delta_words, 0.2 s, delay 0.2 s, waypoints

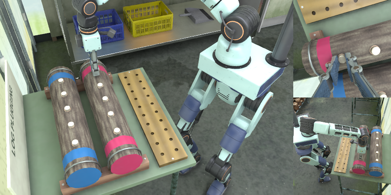R -211 729 887, -1 100 0, 34 1 -94, 18. Base. Camera 887, 0 71 70, 100 0 0

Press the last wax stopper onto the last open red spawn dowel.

R up 1 tipaway 0 close 18 B500500500
